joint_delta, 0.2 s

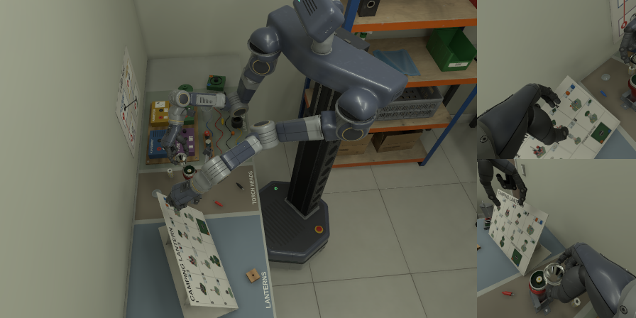R joints 53 25 -37 99 50 -84 0, 497 -227 219, -3 50 -87, 100 9 2, 28, tips 14 17 124, 14 75 125, 6 45 63, -10 43 56, -22 42 51. L joints -45 69 58 69 -29 -85 -46, 615 -6 298, 0 0 -100, -79 61 0, 50, tips 15 -14 124, 24 -79 125, 6 -80 126, -10 -40 66, -21 -39 59. Torso joints 691. Base. Camera 871 578 1379, -38 -45 -81, -77 64 0

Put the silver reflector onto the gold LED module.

R495515500477526492471484t501515498i502485497m500500500r500500500l500500500 L500500500501500499500499t500500500i500500500m500500500r500500500l500500500 B500500500
